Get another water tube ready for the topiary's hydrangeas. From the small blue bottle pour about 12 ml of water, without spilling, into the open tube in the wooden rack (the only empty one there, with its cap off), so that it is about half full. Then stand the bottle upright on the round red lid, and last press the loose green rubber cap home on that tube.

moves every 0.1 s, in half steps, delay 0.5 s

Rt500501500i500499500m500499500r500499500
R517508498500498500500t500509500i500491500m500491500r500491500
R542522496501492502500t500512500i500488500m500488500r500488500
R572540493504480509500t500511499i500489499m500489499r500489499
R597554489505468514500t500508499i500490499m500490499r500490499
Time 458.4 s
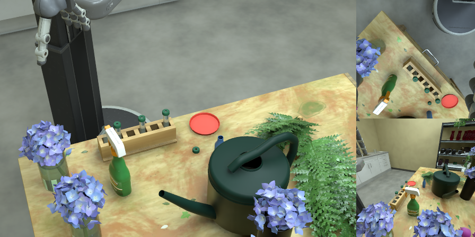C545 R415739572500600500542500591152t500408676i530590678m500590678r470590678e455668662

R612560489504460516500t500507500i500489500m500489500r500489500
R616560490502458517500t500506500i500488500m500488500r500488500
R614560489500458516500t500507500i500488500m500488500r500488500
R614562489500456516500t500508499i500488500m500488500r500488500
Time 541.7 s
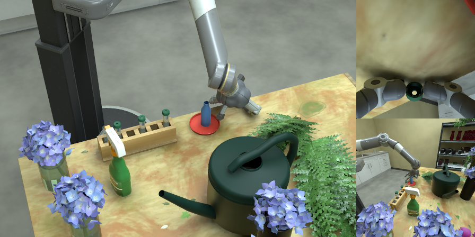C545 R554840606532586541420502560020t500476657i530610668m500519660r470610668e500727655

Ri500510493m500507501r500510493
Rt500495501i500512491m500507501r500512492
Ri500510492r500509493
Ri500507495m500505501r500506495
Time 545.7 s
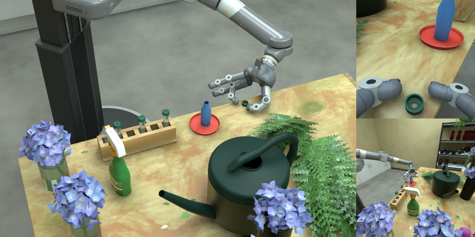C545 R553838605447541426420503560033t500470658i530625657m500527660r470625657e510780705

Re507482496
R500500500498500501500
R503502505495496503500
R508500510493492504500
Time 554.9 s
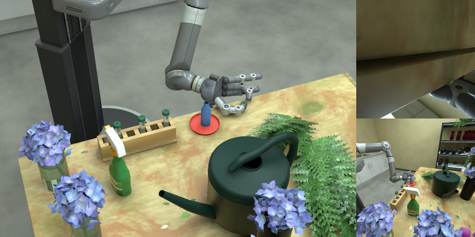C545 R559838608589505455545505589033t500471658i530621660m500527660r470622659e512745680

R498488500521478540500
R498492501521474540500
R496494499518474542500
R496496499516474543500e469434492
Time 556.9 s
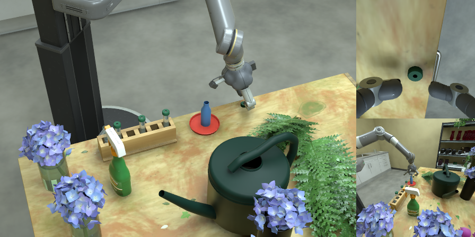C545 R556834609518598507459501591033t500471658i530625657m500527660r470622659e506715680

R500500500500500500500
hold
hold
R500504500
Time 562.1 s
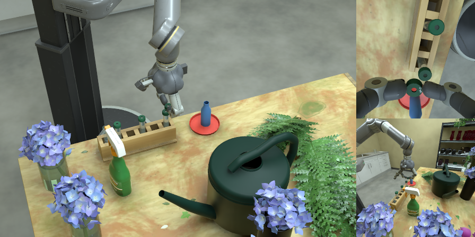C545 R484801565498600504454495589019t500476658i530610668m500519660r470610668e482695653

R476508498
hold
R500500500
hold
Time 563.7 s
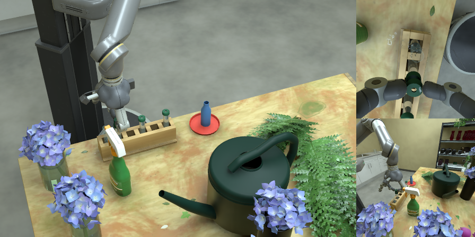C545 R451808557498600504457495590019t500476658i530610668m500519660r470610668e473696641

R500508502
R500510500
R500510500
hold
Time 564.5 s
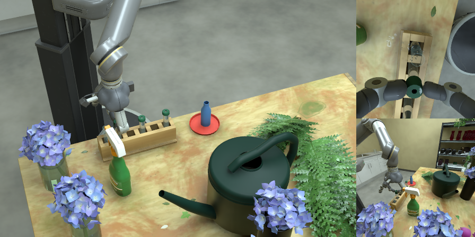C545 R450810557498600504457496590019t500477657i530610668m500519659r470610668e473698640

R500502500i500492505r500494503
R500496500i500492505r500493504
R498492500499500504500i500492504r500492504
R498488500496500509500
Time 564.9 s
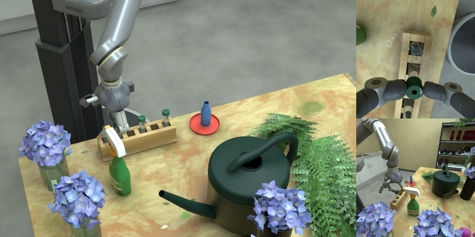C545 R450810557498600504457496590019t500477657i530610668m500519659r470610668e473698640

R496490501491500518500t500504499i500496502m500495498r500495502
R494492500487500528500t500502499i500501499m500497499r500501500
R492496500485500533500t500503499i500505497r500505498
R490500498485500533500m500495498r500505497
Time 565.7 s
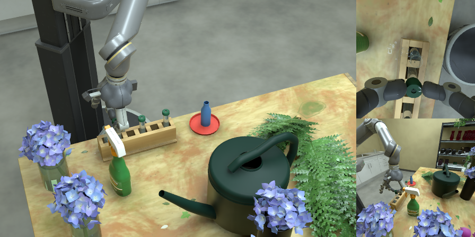C545 R449808557485599498458496591019t500476658i530597675m500518660r470597675e480699646

R498500500496500507500i500497502
Rt500502499i500501500m500497498r500501499
Ri500505497r500506497
Ri500507496r500508496
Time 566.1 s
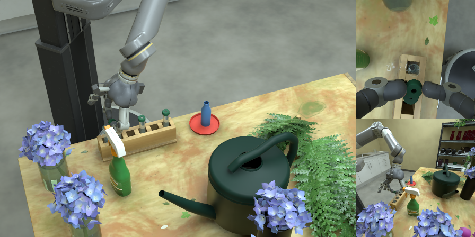C545 R446808556463592488459496591019t500476658i530600673m500518660r470601673e492707654

Ri500507496r500507497
hold
R500502500i500504498m500496499r500503498
hold
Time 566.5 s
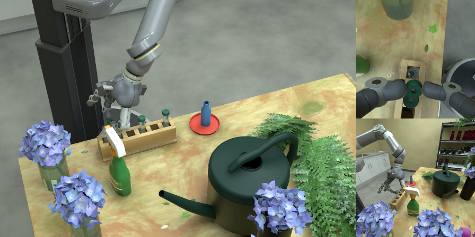C545 R446807556457589484459496591019t500476658i530597675m500519660r470597675e495710657

hold
hold
R496502499
R492502498
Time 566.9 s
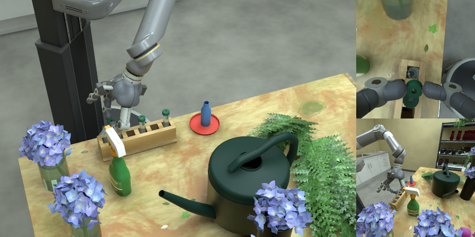C545 R446808556457589484459496591019t500476658i530605671m500519659r470605671e495711657

R490504498
R491506496
R491508496501500496500
R491508496504500493500r500501500
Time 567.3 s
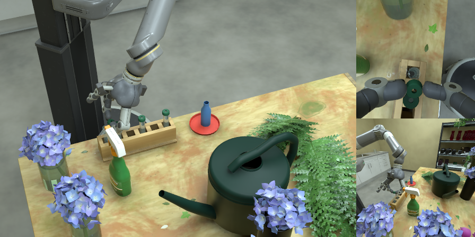C545 R446808556457589485459496591019t500476658i530607670m500519660r470606670e495711657

R491506496504500491500t500502500m500497499
R493506496505500489500t500503500i500498501m500496499r500498501
R495506497507500487500t500503499i500495502m500495498r500495503
R492506498507500487500t500504499i500493504m500494498r500493504
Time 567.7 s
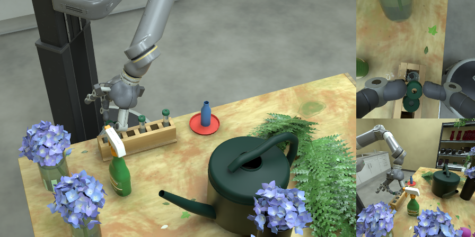C545 R444809555458589485459496591017t500477657i530607670m500517659r470606670e494711655

R492506498508500485500i500493504r500492504
R496506499508500484500i500494503m500493497r500493503
R496506499509500482500i500495502r500495502
R496506499509500482500
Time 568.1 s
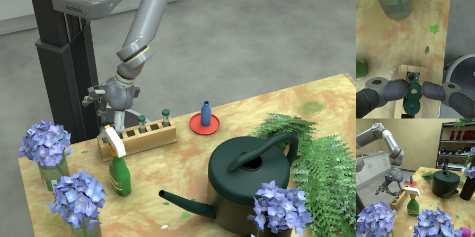C545 R442809554463592487458496591017t500477657i530607670m500517659r470607670e490708651

R494508499509500480500i500498501r500498501
R494508499509500480500
R496508499509500480500
R498510500509500480500
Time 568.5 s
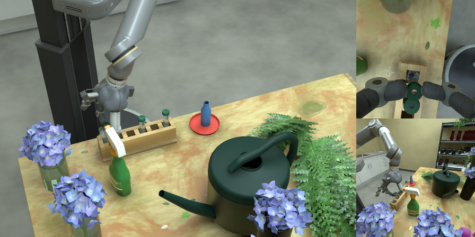C545 R441810554475597493458495591017t500478657i530598675m500517659r470597675e481702645

R496510499508500484500
R498512500507500487500
R502512500
R504510501500500500500
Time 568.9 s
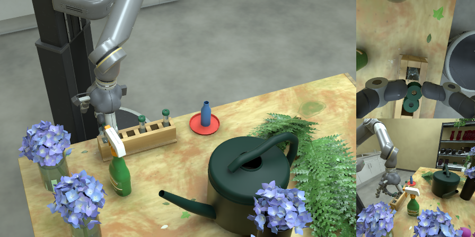C545 R441810553489599499457496590017t500477657i530595676m500517659r470595676e472699639

R505502503t500505498m500493498
R505500505499500504500
hold
hold
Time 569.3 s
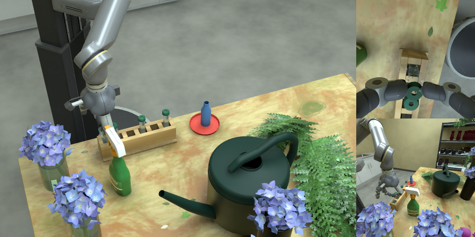C545 R440811553500600505457496590016t500477658i530595676m500517659r470595676e467698634

hold
hold
hold
hold
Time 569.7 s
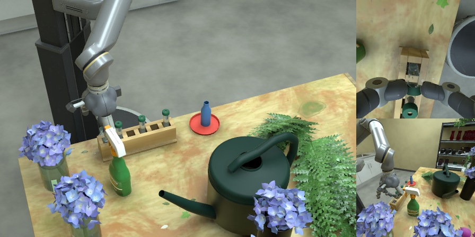C545 R441812554498600504457496590016t500478658i530595676m500517660r470595676e468699636

hold
hold
hold
hold
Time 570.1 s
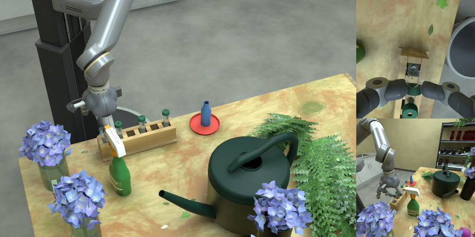C545 R441812554498600504457495590016t500478658i530595676m500517660r470595676e468699635

hold
hold
hold
hold
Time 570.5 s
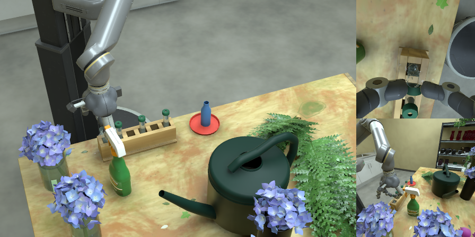C545 R441812554498600504457495590016t500478658i530595676m500517660r470595676e468699635

hold
hold
hold
hold
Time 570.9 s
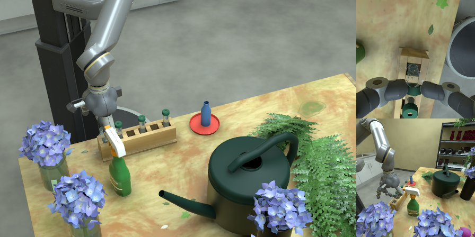C545 R441812554498600504457495590016t500478658i530595676m500517660r470595676e468699635

hold
hold
R504498501
R506496501500502500500
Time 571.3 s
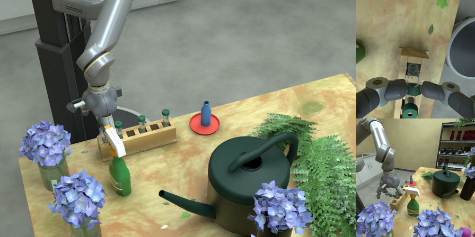C545 R441812554498600504457495590016t500478658i530595676m500517660r470595676e468699635

R505492503
R507490504
R507488504
R505484503
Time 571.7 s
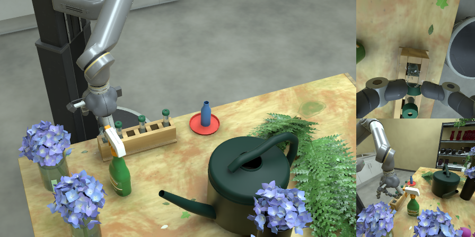C545 R441812554498600504457495590016t500478658i530595676m500517660r470595676e469699636

R503482505
R502480509
R501476511
R501474511
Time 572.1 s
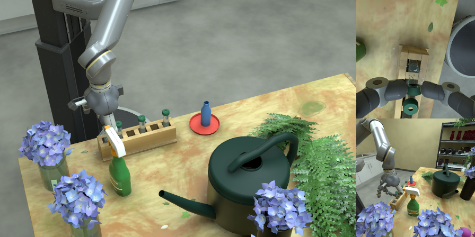C545 R443810554498600504457495590016t500478658i530595676m500517660r470595676e469698637

R500478510
R498484510
R499492506
hold
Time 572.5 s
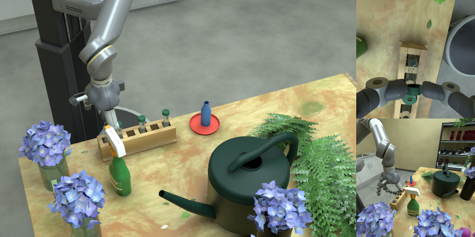C545 R444807556498600504457496590016t500478658i530595676m500517660r470595676e469695639

hold
R522496503
R549494510
R574494516498502500500
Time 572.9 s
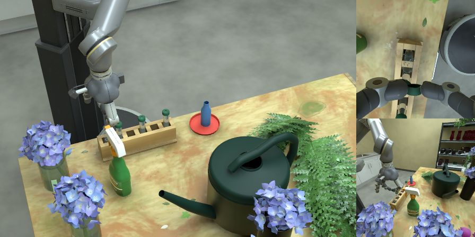C545 R444802558498600504457496590016t500478658i530595676m500517660r470595676e469692642

R592494519
R600494521498504500500
R603496524498506500500
R603498524499506498500
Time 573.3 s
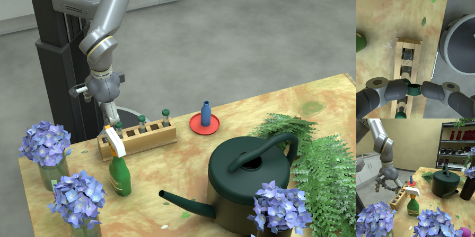C545 R447801559499600504457495590016t500478658i530595676m500517660r470595676e471691644

R603500524499506498500
R603500524499508496500
R603500524500510494500
R602500528500512492500
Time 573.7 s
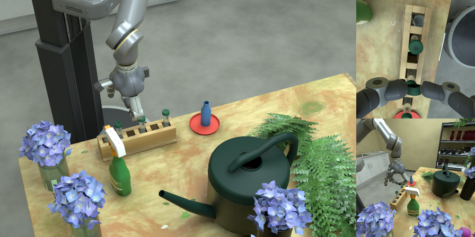C545 R467800563499600503460497592016t500478658i530595676m500517660r470595676e480692653

R601502531500514492500
R598504535500514490500
R598506539501514488500
R595510540501514486500
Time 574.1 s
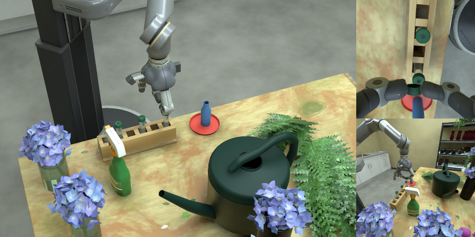C545 R491800569501600502466499594016t500478658i530595676m500517660r470595676e487695660

R593514542502514482500
R592520546501516480500
R587524548502518476500
R578532552501518471500
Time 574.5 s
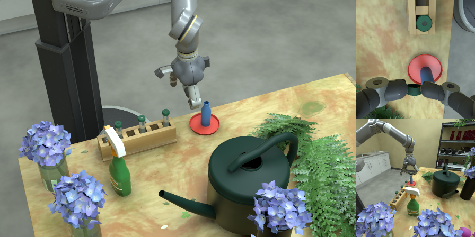C545 R511800575507600501475500597016t500478658i530595676m500517660r470595676e491697666

R569540552499516469500
R558550547498514467500
R551560542496514466500
R540566537496514466500e500502492
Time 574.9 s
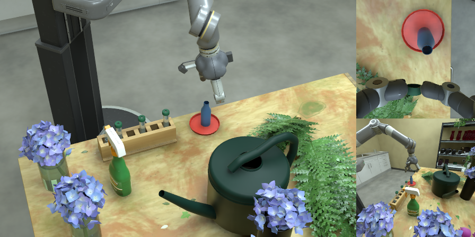C545 R532803585519598501487501599016t500478658i530595676m500517660r470595676e496699673

R531570532496514466500e493502469
R520570526496514468500e500516467
R514570520495512470500e516540479
R507560512495510478500
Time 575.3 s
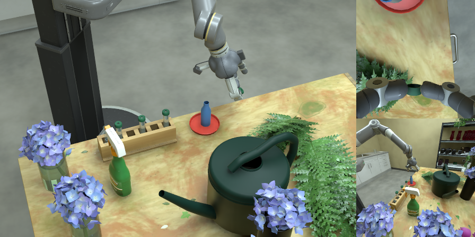C545 R549812596541591498500502600016t500478658i530595676m500517660r470595676e497699679

R501548504497506487500
R498534501498502493500
R498524500
R500512500
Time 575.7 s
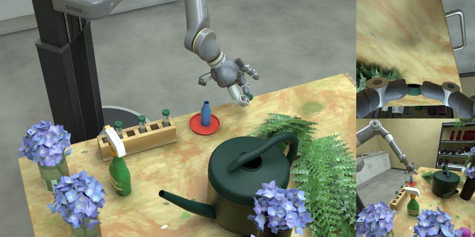C545 R558829604563577490513503599016t500478658i530595676m500517660r470595676e499703675

R500504500
hold
hold
Rt500503498m500496498
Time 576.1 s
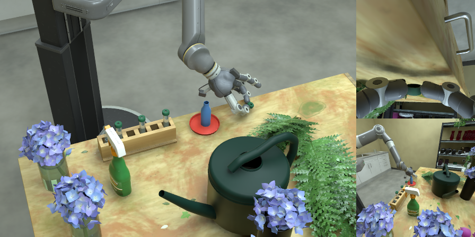C545 R559838605569571485517504598016t500478658i530595676m500517660r470595676e502711673

Rt500501500m500499500
Rt500498500m500501500
Rt500497500m500503500
Rt500495500m500505500
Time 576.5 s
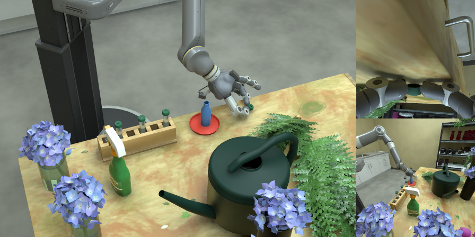C545 R559839605569570485517504599016t500478658i530595676m500517660r470595676e502711673

Rt500493500i500514493m500510500r500514493
Rt500495500i500520489r500517491
Ri500522486r500520488
Ri500515489m500503500r500516489
